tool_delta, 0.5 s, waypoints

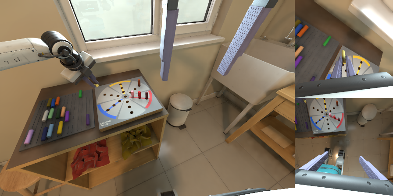R 105 127 210, 0 100 0, 99 0 15, 128. L -281 353 457, -4 90 44, 49 -36 79, 13. Base. Camera 451, 0 71 70, 100 0 0

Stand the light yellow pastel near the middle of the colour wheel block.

R500499500 L421549505500443396497 B500500500
